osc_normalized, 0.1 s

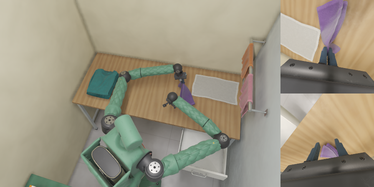R 644 81 992, 15 8 -99, 0 100 8, 49. L 911 182 991, 15 -27 -95, -55 78 -31, 5. Base. Camera -103 -501 2698, 31 44 -84, 72 -69 -10

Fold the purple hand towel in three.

[-0.005, 0.008, -0.003, -0.001, 0.001, 0.014, 0.12, -0.001, 0.021, -0.006, 0.000, 0.000, 0.000, 0.97, 0.000, 0.000, 0.000]
